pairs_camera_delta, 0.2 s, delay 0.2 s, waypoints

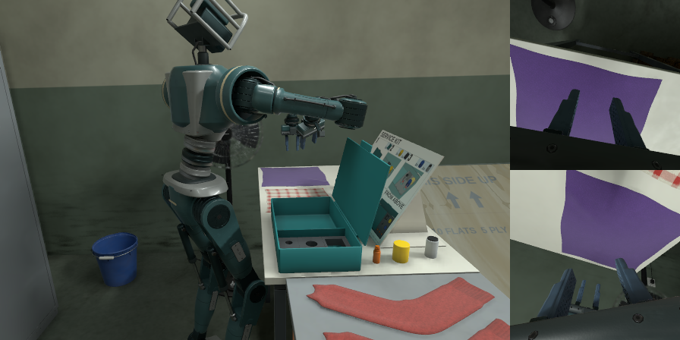R 230 -116 1436, 3 63 78, -84 43 -32, 53. L 192 -112 1711, 4 96 27, 100 -3 -2, 40. Base. Camera 1309, -3 -96 -28

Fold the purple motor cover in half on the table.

R: position x=-21 y=+28 z=+16 rotation rx=-15.1 ry=+10.4 rz=+10.2 grip=-3 | L: position x=+0 y=+0 z=+0 rotation rx=+0.1 ry=-0.2 rz=-0.1 | base forward=+0 left=+0 turn_left=+0.0
